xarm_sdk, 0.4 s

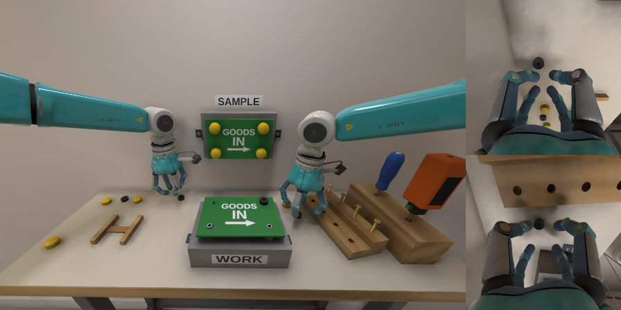R 489 -180 45, 0 -1 -100, -80 60 0, 48, tips 0 -31 123, 30 0 123, 0 30 123, -30 0 123. L 562 189 44, 0 0 -100, -71 -70 0, 24, tips 0 21 122, 17 0 121, 0 -17 120, -17 0 120. Base. Head 0 25. Camera 169 0 347, 91 0 -42, 0 -100 0
right.set_servo_cartesian([489.4, -179.6, 45.0, -179.8, -0.5, -127.1])
right.set_gripper_position(322)
right.move_thumb(0.0, -30.8, 123.0)
right.move_index(30.0, 0.0, 123.0)
right.move_middle(0.0, 30.4, 123.1)
right.move_ring(-30.3, 0.0, 122.9)
left.set_servo_cartesian([561.7, 188.9, 44.2, 179.9, -0.2, -45.5])
left.set_gripper_position(163)
left.move_thumb(0.0, 21.0, 121.6)
left.move_index(16.7, 0.0, 120.6)
left.move_middle(0.0, -16.6, 120.4)
left.move_ring(-16.9, 0.0, 120.4)
base.move(0.0, 0.0, 0.0)
head.move(0.0, 25.0)

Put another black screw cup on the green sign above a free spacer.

right.set_servo_cartesian([489.4, -179.4, 45.6, -179.8, -0.4, -127.1])
right.set_gripper_position(334)
right.move_thumb(0.0, -31.5, 122.9)
right.move_index(31.4, 0.0, 123.0)
right.move_middle(0.0, 31.8, 123.0)
right.move_ring(-31.7, 0.0, 122.9)
left.set_servo_cartesian([562.0, 189.3, 42.8, 180.0, -0.2, -45.4])
left.set_gripper_position(226)
left.move_thumb(0.0, 23.6, 122.9)
left.move_index(23.8, 0.0, 122.9)
left.move_middle(0.0, -23.7, 122.7)
left.move_ring(-24.0, 0.0, 122.6)
base.move(0.2, 0.0, 0.0)
head.move(-0.1, 25.0)
